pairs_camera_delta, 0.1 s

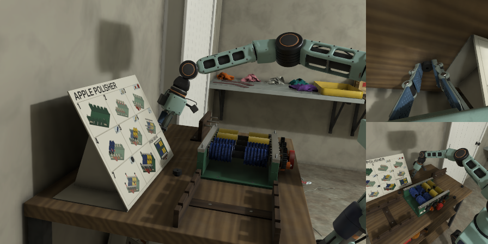R -104 66 1292, -44 89 8, 32 24 -92, 26. Base. Camera 400, 7 -97 -23

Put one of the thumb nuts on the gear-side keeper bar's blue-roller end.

position x=+1 y=-13 z=-3 grip=-8 | base forward=+0 left=+0 turn_left=+0.0
